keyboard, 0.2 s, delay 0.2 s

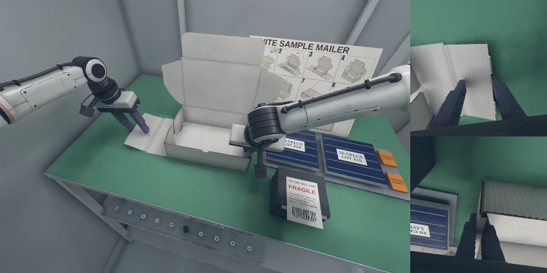R 144 474 376, 11 88 47, -97 -1 23, 9. L -243 485 477, 20 97 14, -96 16 22, 49. Base. Head 0 48. Camera 1372, 0 74 67, 100 0 0

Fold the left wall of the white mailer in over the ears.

R> x3 L> d13 r15 s3 l1 x1
